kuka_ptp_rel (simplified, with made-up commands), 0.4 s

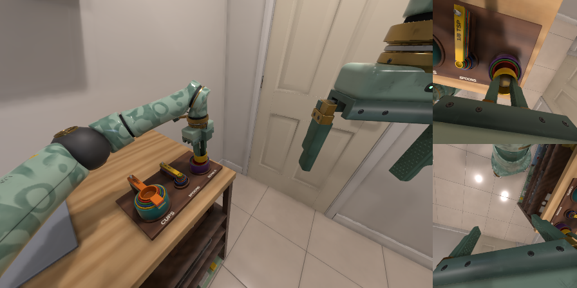R joints 145 39 -90 112 -95 127 -148, 384 -150 278, 0 0 -100, 0 100 0, 110. L joints 102 21 -76 69 -141 127 66, 620 136 85, 0 -1 -100, 90 -44 0, 22. Torso joints 219. Base. Camera 208 14 412, 82 13 -55, 15 -99 0

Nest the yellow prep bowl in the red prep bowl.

L: PTP_REL {A1 -0.51, A2 0.62, A3 -0.08, A4 -0.17, A5 0.10, A6 -0.72, A7 -0.66}
L: GRIP(25.6)
